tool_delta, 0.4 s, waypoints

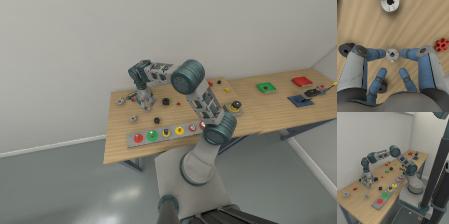R -154 620 486, 0 100 0, 5 0 100, 52, tips 0 -35 157, 36 0 157, 0 35 157, -35 0 157. Base. Head -12 56. Camera 686, 0 83 56, 100 0 0

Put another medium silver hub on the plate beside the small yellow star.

R499500537500500500501t500501500i500500500m500500500r500500500 B500500500 E501499
